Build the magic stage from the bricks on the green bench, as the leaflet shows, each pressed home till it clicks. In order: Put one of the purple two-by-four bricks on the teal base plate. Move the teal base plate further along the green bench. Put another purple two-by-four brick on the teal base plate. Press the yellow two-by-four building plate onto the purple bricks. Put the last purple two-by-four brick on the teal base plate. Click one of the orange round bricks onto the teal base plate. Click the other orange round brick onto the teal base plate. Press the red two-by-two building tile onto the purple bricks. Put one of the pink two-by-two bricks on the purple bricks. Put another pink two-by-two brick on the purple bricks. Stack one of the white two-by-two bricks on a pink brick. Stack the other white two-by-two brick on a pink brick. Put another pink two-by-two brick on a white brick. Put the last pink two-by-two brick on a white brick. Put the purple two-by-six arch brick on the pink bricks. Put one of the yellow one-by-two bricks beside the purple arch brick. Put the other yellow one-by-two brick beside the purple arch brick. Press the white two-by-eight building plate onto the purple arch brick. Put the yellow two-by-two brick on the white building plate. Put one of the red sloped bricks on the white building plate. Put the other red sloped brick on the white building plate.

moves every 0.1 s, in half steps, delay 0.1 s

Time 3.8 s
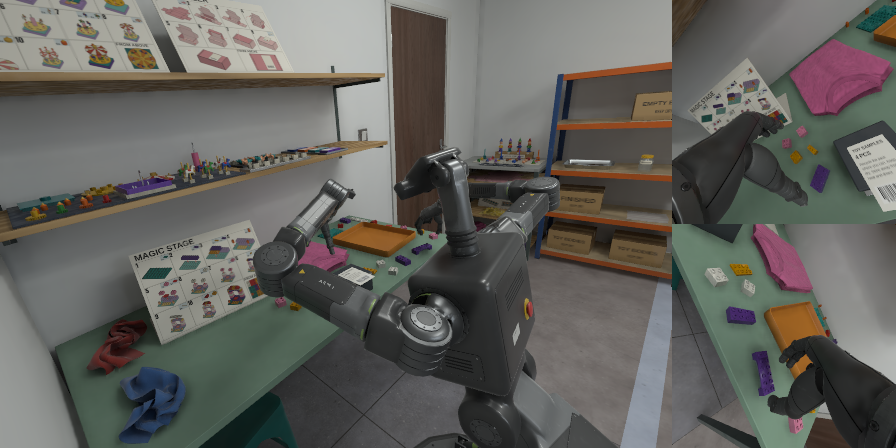C519 R588635580506597522403500525053t515513624i524581625m506581625r490540566l478539559e661581507 L474605495500600500578500437096t515512623i521394624m504394625r487393622l472396602e459579411

L502498500 B510470523
B512463527
B513457531
B515453535
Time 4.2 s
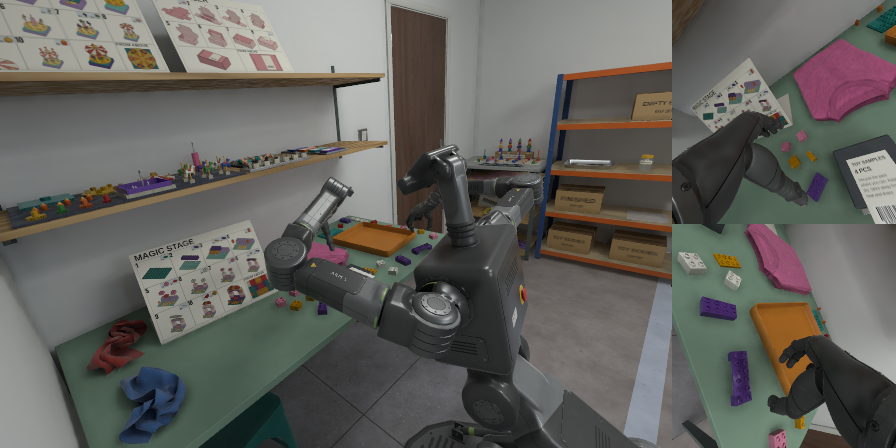C519 R581635595504597522402500518053t515513624i524581625m506581625r490540566l478539559e659581526 L473605502500600500582500443096t515512623i521394624m504394625r487393622l472396602e463579416

B517449539
B518446541
B519442544
B520440545
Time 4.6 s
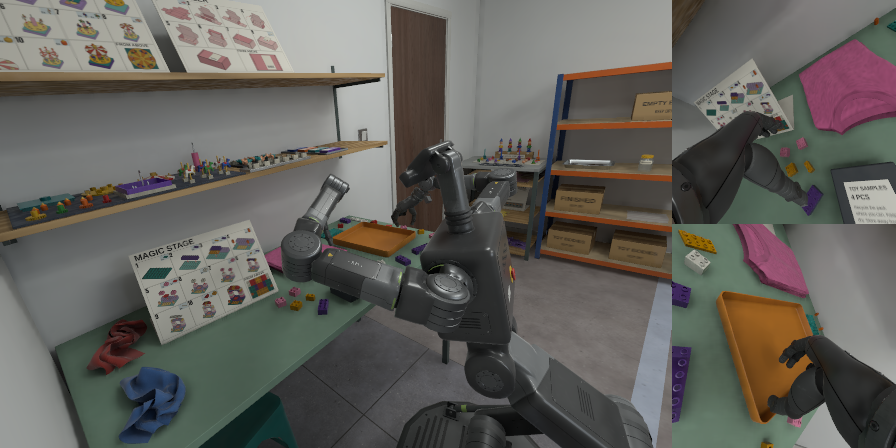C519 R566635616501597523400500506053t515513624i524581625m506581625r490540566l478539559e652581556 L471605511500600500588500453096t515512623i521394624m504394625r487393622l472396602e470579424

B520439545
B520438546
B520438547
B520439546
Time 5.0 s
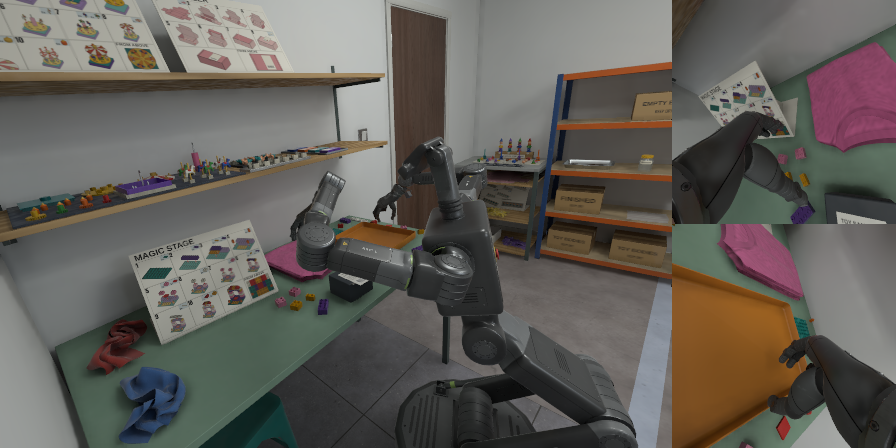C519 R546635639498597523400500492053t515513624i524581625m506581625r490540566l478539559e640581591 L466605522500600500594500466096t515512623i521394624m504394625r487393622l472396602e478579436

B519441544
B518444541
B518447539
B516452536
